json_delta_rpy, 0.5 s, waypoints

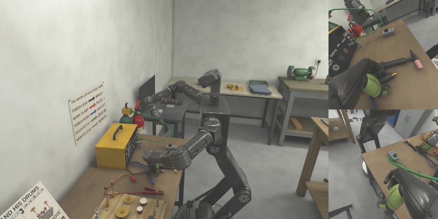R 416 -321 116, -19 -37 -91, -47 85 -25, 15, tips 17 26 107, 17 69 108, 6 43 74, -10 40 66, -21 39 60. L 364 190 17, -21 -5 -98, -23 97 0, 32, tips 15 -23 124, 21 -70 126, 4 -71 125, -12 -71 121, -28 -74 109. Base. Camera 177 1378 947, 11 -92 -38, -99 -13 1

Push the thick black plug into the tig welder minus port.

{"right": {"position": {"x": 0.0, "y": -0.2, "z": 0.0}, "rotation": {"roll": -0.2, "pitch": -0.2, "yaw": 0.0}, "thumb": {"thumb_x": -0.1, "thumb_y": -0.9, "thumb_z": -0.4}, "index": {"index_x": 0.0, "index_y": 0.1, "index_z": -0.2}, "middle": {"middle_x": 0.0, "middle_y": 0.1, "middle_z": -0.3}, "ring": {"ring_x": -0.1, "ring_y": 0.4, "ring_z": -0.9}, "little": {"little_x": 0.2, "little_y": -0.1, "little_z": 0.0}}, "left": {"position": {"x": 0.0, "y": 0.0, "z": -2.0}, "rotation": {"roll": 0.1, "pitch": -0.5, "yaw": 0.1}, "grip": 0.23, "thumb": {"thumb_x": 0.0, "thumb_y": -5.0, "thumb_z": 0.0}, "index": {"index_x": 0.0, "index_y": 6.0, "index_z": 0.0}, "middle": {"middle_x": 0.1, "middle_y": 4.1, "middle_z": 0.9}, "ring": {"ring_x": 0.0, "ring_y": 4.1, "ring_z": 0.9}, "little": {"little_x": 0.0, "little_y": 5.0, "little_z": 0.0}}, "base": {"forward": 0.2, "left": 0.0, "turn_left": 0.0}}
